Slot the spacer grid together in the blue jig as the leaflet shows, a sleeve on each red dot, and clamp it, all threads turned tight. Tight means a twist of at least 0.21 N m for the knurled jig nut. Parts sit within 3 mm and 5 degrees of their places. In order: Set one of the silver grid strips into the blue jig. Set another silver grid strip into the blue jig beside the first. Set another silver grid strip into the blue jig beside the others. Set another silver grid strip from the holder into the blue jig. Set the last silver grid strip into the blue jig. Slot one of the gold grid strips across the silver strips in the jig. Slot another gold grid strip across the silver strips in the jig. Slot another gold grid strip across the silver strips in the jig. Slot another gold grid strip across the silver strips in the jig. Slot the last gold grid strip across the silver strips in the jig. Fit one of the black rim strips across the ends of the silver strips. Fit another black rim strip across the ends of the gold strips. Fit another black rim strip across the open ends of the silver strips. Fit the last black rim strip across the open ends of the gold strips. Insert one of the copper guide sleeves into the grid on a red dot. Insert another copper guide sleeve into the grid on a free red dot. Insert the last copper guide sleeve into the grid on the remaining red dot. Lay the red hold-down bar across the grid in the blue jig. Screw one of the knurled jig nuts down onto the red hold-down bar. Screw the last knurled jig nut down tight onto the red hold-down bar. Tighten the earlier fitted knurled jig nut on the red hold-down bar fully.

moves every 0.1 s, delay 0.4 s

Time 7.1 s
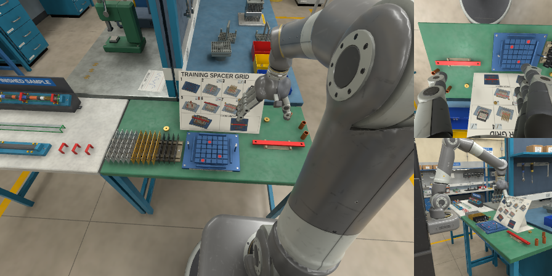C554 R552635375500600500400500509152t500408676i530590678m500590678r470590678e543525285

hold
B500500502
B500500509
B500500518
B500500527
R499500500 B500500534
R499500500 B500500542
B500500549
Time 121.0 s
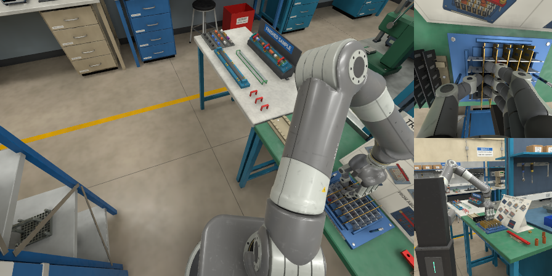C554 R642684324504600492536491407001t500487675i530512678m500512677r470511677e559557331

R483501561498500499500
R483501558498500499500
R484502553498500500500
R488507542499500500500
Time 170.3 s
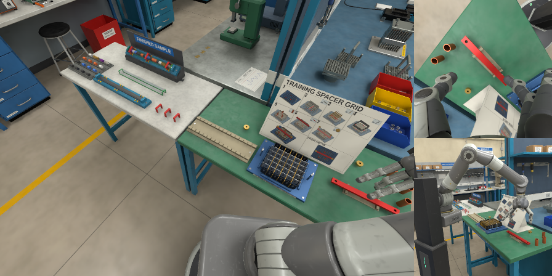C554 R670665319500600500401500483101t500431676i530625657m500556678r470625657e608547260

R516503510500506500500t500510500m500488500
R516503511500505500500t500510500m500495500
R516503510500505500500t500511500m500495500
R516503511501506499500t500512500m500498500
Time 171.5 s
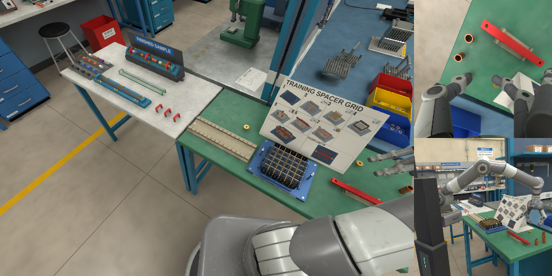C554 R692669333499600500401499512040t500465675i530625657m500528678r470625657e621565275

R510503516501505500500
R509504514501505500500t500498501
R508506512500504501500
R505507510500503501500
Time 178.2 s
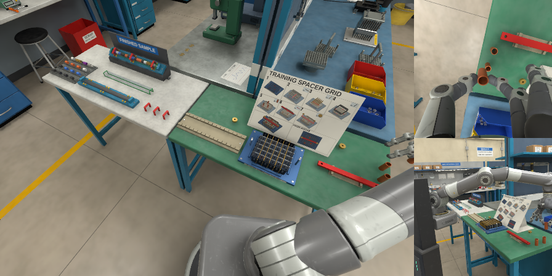C554 R707662346500600500405500530017t500478675i530599675m500519678r470594677e625582291

R448502505502502502500
R447501504502502502500
R447501504502502502500
R448501504502502503500e483476487
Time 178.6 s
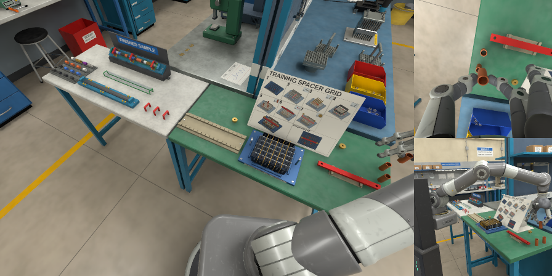C554 R695662347499600501405499532017t500478675i530599675m500519678r470594677e621570285

R449501504502501503500e483479488
R449502504502501502500
R448502504502502502500
R448501504502502502500
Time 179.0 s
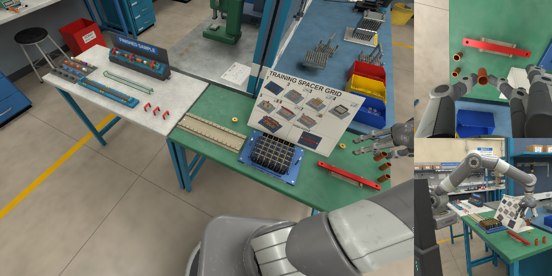C554 R672663349498600505406497535017t500478675i530599675m500519678r470594677e612554279

R449501504503502502500
R449501504503502502500
R448501504502501502500
R448502505502501502500
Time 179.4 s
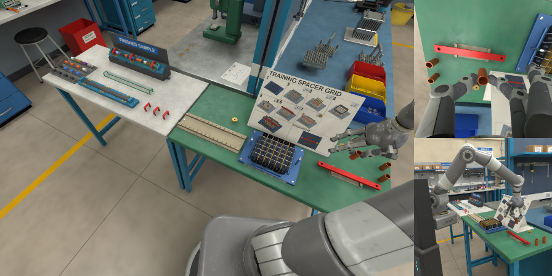C554 R648664350496600508407493537017t500478675i530599675m500519678r470594677e603545275

R449502505502502502500
R449501504502502502500
R448501504502501502500
R449501504502501502500
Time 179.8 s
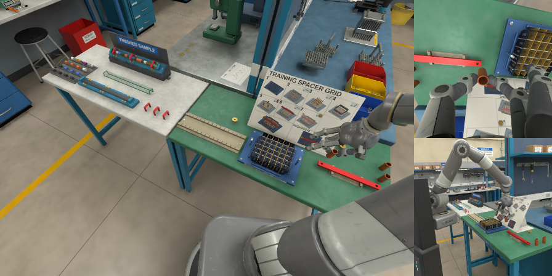C554 R625665352494599512409490539017t500478675i530599675m500519678r470594677e592537274

R449501505502502502500
R449502505503502502500
R448502504503502502500
R450503504
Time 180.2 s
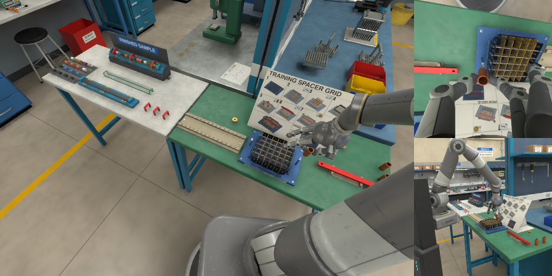C554 R602666354493599515410487542017t500478675i530599675m500519678r470594677e582531275

R454509504502501501500
R460515504502501501500
R476519502
R490520500501500501500
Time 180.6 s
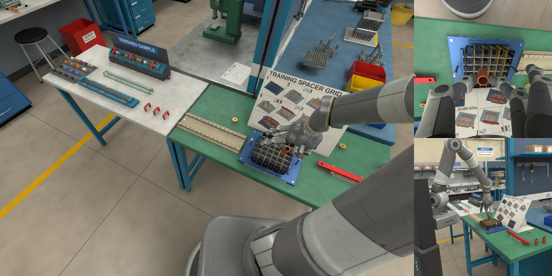C554 R579666356491598519412484544017t500478675i530599675m500519678r470594677e572527276

R498513500
hold
hold
R500500500
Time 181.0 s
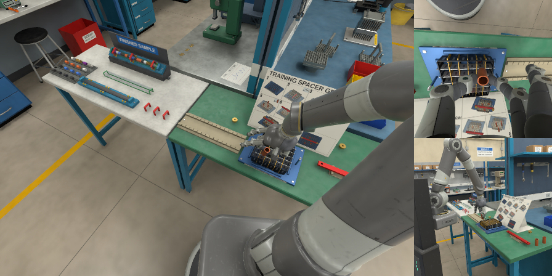C554 R562672358491597521412482545017t500478675i530599675m500519678r470594677e569528282

hold
hold
hold
hold
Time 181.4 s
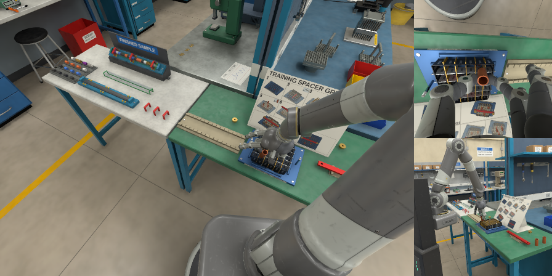C554 R562676358491597522413481545017t500478675i530599675m500519678r470594677e570529284

R501502500500500501500
R501504499499499502500
R501505499499499502500
R501505500
R500504500
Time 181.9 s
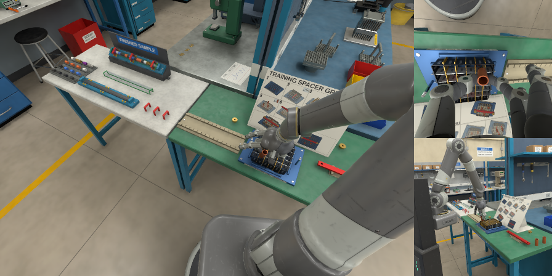C554 R562676358490597522413481545017t500478675i530599675m500519678r470594677e570529284

R500503500
R500501499
R501500498499500499500
R501500499496500499500
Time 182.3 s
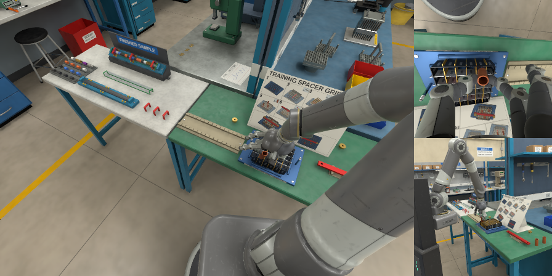C554 R562678358488597521413480544017t500478675i530599675m500519678r470594677e574531286

R500500501493500498500
R499501504491500497500
R498501504491500497500
R499502504492500497500
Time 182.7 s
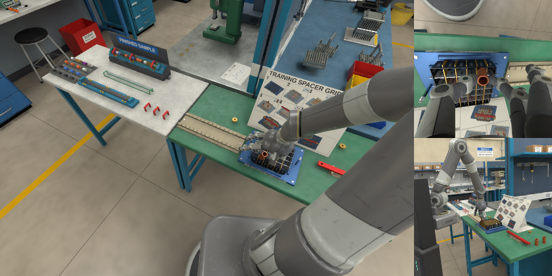C554 R562679357488597520413480545017t500478675i530599675m500519678r470594677e573531286

R500503504493500498500
R499504503495500498500
R499504501
R499504500500500500500
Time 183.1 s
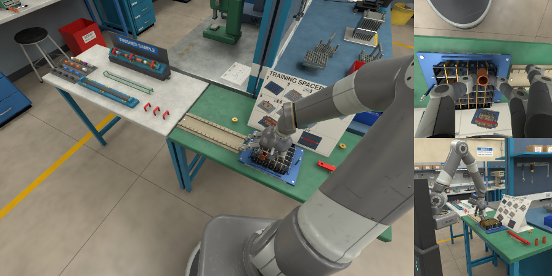C554 R562679358492599508412489546017t500478675i530599675m500519678r470594677e571532292

R500504500
R500504501
R500504500
R500503500
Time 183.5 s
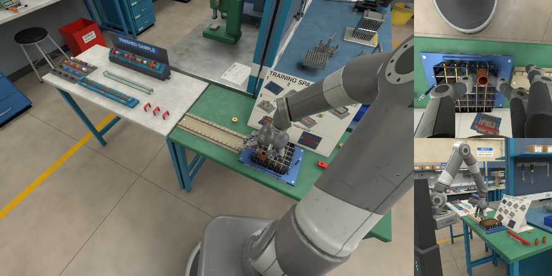C554 R562681359495600501412495547017t500478675i530599675m500519678r470594677e570534297

hold
R500500500
hold
Rt500510497i500499500m500485494
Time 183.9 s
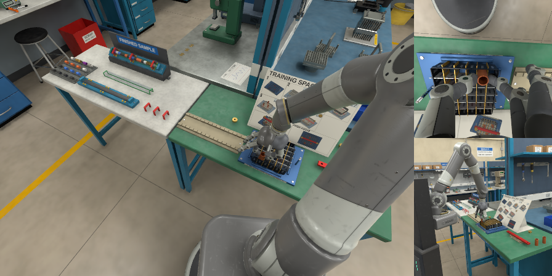C554 R562683359494600501412494547017t500478675i530599675m500519678r470594677e571535299

Rt500505499m500493498
Rt500499500i500501500m500500501
Rt500498500i500501500m500502500
Rt500497500m500503500
Rt500496500m500503499
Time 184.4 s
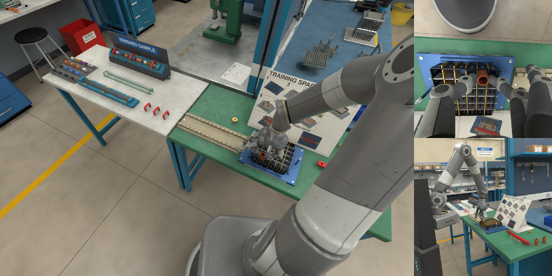C554 R562683359494600501412494547017t500478675i530598675m500519678r470594677e571535299

Rt500493500i500508495m500508500r500510495
Ri500514491r500517491
Ri500519487m500506500r500523486
Ri500516489r500519487
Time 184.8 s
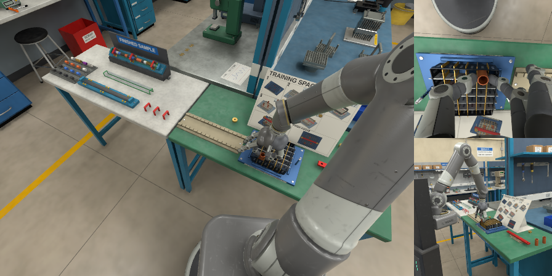C554 R562683359494600501412494547022t500476676i530599675m500521678r470594677e571535299

Ri500512491r500512490
Rt500499500i500507494r500508494
Ri500503497r500505496
Ri500504496
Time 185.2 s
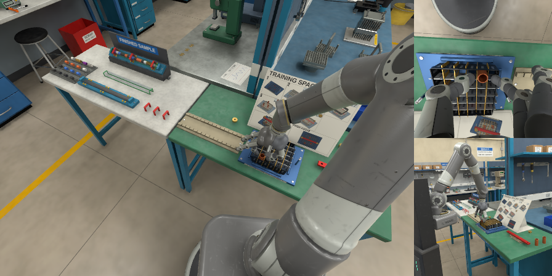C554 R562683359494600501412494547035t500470676i530611668m500528678r470610669e571535299

Ri500503497
hold
R500492500
R501480500i500503497
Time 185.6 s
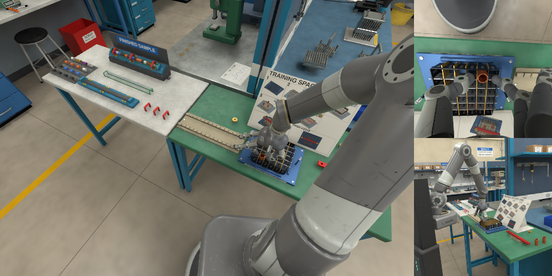C554 R562683359494600501412494547038t500469676i530620661m500530678r470624657e571535299

R511474496500503500500i500503497
R527476492499507500500i500503497
R542485488499510499500i500503497
R553495486499512499500i500503497
R557499484499513499500i500504496
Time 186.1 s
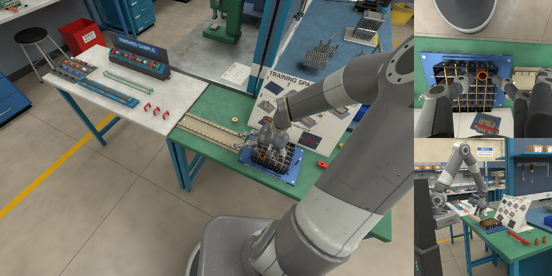C554 R562679359494600501412494547038t500468676i530619662m500530678r470625657e570533296

R559501483499514498500e517503490
R558501483499513498500i500506495
R556500484499513498500
R552500487499512498500
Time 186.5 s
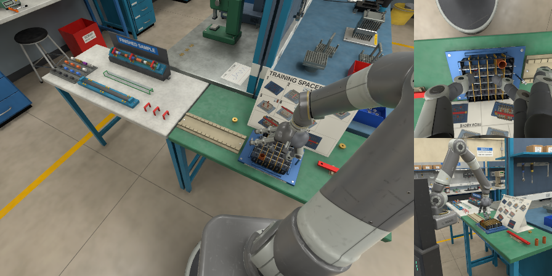C554 R579672354496600501419496559038t500468676i530616664m500530678r470625657e571530288

R550500488500512499500i500505496
R550500490500511499500i500505496
R550500491499511499500i500505496
R550500493500511499500i500505496
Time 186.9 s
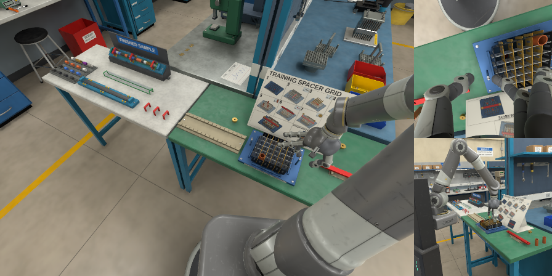C554 R605672347498600501433498574038t500468676i530617664m500530678r470625657e578532284

R550500493500511499500
R550500494500512499500
R550500496501512499500
R552500497501511500500i500502498
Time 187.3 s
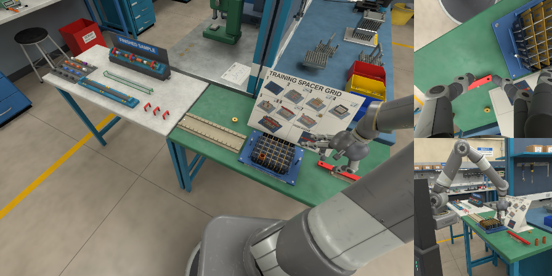C554 R627672343498600501448499585038t500468676i530622660m500530678r470625657e587536283

R556500496501512500500
R559500496501513499500
R560500497501513499500
R557501498501513499500i500503497
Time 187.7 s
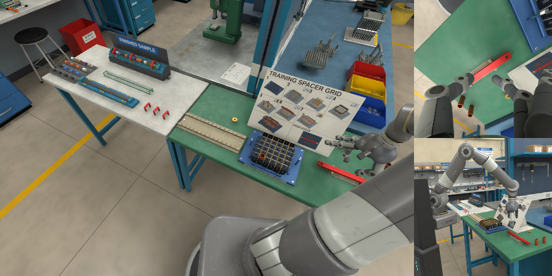C554 R650672340499600501464498593038t500468676i530623659m500530678r470625657e596542284

R552503497501512499500
R538507498501509499500
R521513499501505499500
R508512500
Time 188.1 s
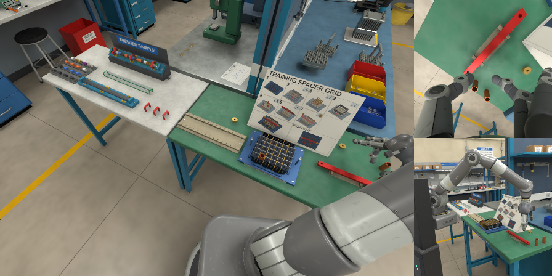C554 R676672339499600503483497598038t500468676i530623659m500530678r470625657e608553286

R502506500
hold
hold
hold
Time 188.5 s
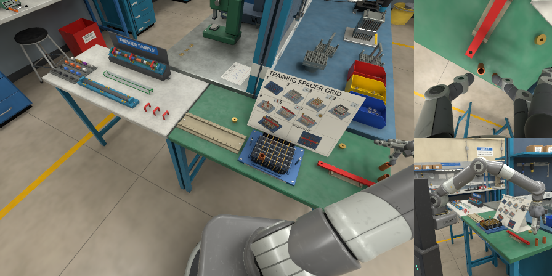C554 R693676338499600504497496600038t500468676i530622659m500530678r470625657e617565288

R500502500
R502511499
R503521498e509512497
R503527498e510514498
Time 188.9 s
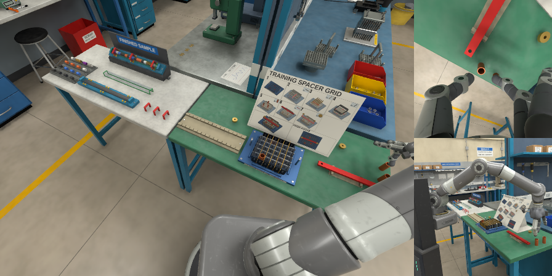C554 R694677338500600504497496600038t500468676i530622659m500530678r470625657e618566288

R501527499
R500521500
R499514500
R500507500
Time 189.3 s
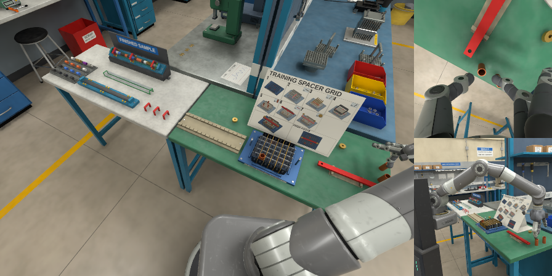C554 R694682337500600504496496600038t500468676i530622659m500530678r470625657e620569288

R500502500
hold
hold
hold
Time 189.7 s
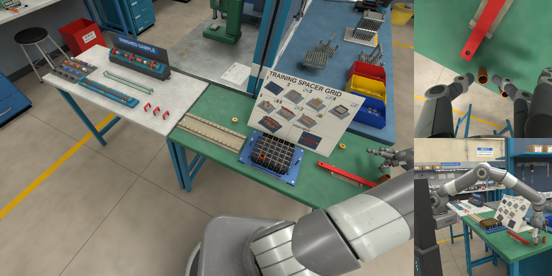C554 R695692337500600504497496600038t500468676i530622659m500530678r470625657e622574288

Rt500508500i500502498m500492500
Rt500512500m500488500
Rt500508500m500492500
Rt500504499i500502498m500494498r500499500
Rt500507498i500499501m500489496r500496503
Rt500511496i500495504m500483493r500493506
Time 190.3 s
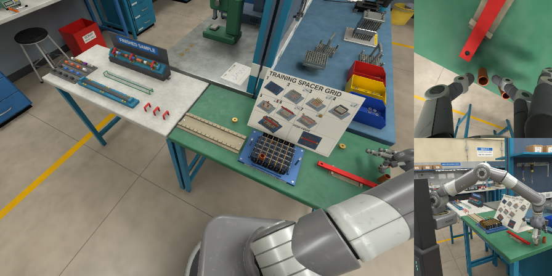C554 R695693337500600504496496600036t500469676i530622659m500529678r470625657e622574289

Rt500512496i500492506r500492506
Ri500492506m500484494r500492506
Ri500492506r500492506
Rt500507498i500492505m500490497r500492505
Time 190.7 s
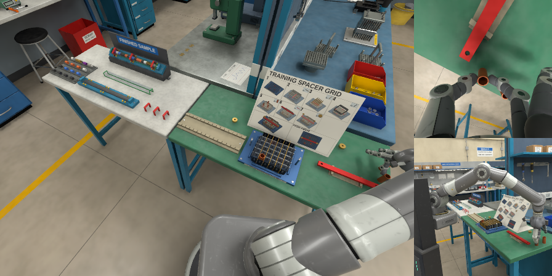C554 R695693337500600504496496600020t500477676i530621661m500520677r470622659e622574289

Rt500504499m500494499r500492505
R500493500i500498501r500492505
R500482500i500496502m500493498r500492505
R499468500i500495503r500492505
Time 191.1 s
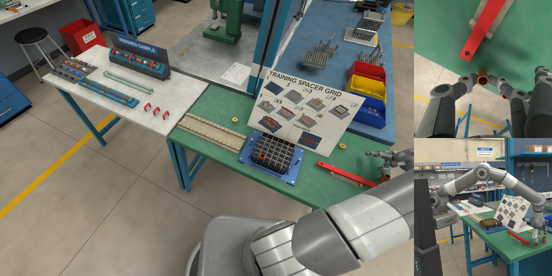C554 R695693337500600504496496600017t500478675i530612667m500519677r470614666e622574289

R499456500
R491453502500505500500t500506498i500496502m500491497
R477460505500512501500t500507498m500489496
R463473509499518501500t500508497i500498501m500487495r500499500
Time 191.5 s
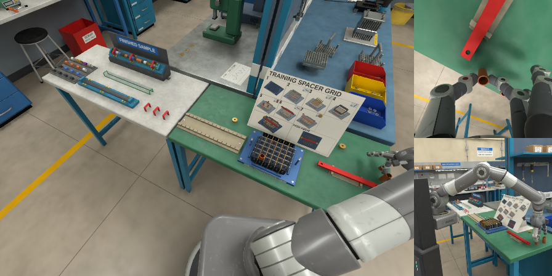C554 R695689337500600504497496600019t500478676i530606671m500520678r470604672e621572288

R454488512499522501500t500509497i500497501m500486495
R450497513499524501500t500510496m500484494r500499500
R449500512498525501500t500511496i500497501r500497501
R449500512498526501500i500497501m500483494
